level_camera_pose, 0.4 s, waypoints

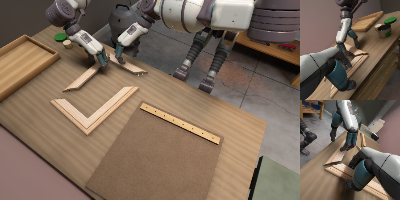R -228 619 628, 3 100 -2, 83 -3 -56, 41, tips 21 25 153, 30 86 154, 6 87 155. L -86 601 666, -4 100 -3, 80 5 60, 52, tips 21 -22 153, 30 -94 154, 6 -94 154. Base. Camera 640, 3 83 56, 100 -3 0
R443655407503600498583497444041t500500500i500500500m500500500 L479650417496600497580505560052t500500500i500500500m500500500 B500500500

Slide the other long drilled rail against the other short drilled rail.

R444655407503600498582497443026t502514497i500494498m500495498 L479652416498600498580503560053i500497500
